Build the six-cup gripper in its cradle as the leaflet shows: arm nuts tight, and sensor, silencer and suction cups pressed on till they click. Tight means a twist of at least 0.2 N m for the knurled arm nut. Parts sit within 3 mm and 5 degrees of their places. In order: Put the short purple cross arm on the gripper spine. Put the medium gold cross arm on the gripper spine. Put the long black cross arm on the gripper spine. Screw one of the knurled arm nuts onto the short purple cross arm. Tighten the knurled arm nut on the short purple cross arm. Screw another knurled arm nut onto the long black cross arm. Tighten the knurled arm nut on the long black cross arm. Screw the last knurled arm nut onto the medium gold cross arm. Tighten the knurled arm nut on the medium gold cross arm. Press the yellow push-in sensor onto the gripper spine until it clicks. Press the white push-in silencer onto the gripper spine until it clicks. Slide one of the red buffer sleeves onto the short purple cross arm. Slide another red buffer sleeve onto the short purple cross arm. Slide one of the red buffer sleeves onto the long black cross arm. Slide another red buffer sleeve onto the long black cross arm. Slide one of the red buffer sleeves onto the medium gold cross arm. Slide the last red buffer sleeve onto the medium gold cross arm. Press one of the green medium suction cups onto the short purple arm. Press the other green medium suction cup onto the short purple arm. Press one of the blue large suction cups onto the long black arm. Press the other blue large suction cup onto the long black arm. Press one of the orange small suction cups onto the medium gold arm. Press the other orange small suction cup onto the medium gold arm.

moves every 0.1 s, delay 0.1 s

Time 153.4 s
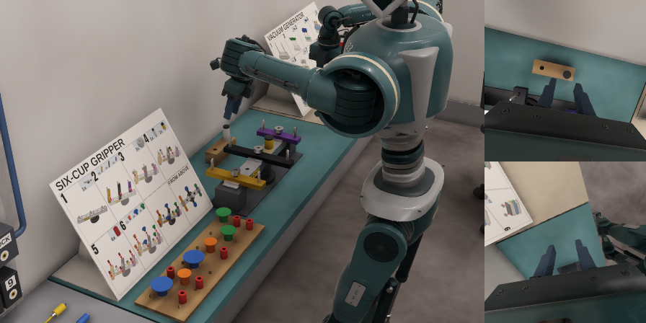C531 R564722736500600500579500439039e638661748 L487731702473595513546501589035e498655623

L493514506
L498508502
hold
hold
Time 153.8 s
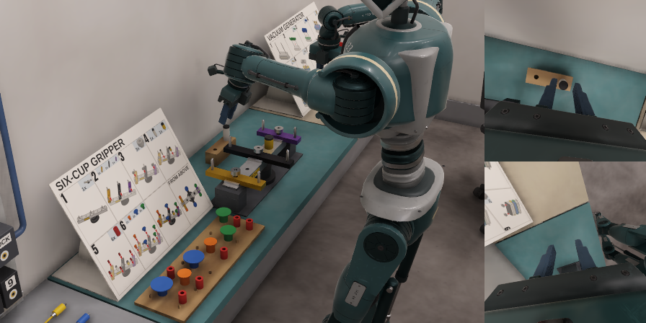C531 R564722736500600500579500439039e638661748 L484736705470594515546500589032e500659626

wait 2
L500507499
L500514499500501500500
L501519499
L500520500
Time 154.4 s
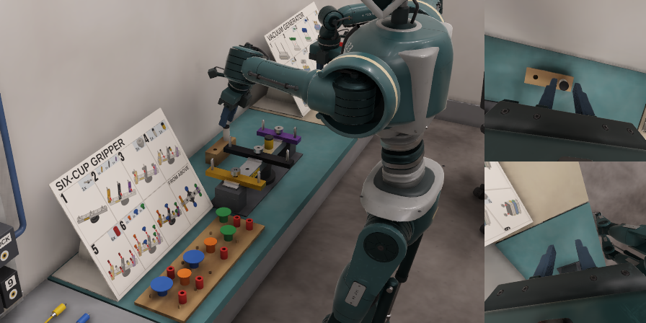C531 R564722736500600500579500439039e638661748 L484739705470594516546500589032e500661626

L501516500
L500510500
L500506500
L500504500
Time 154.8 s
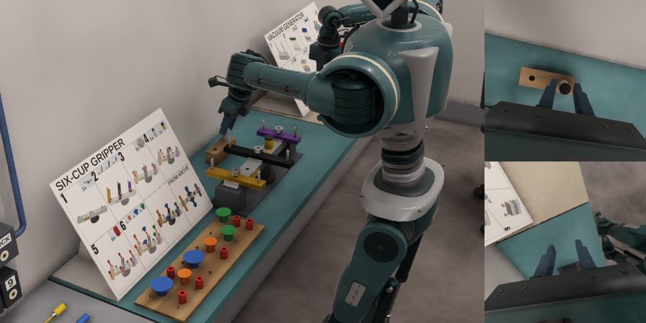C531 R564722736500600500579500439039e638661748 L484745704470594516546500589032e502665627

hold
hold
L500500500500500501468
hold
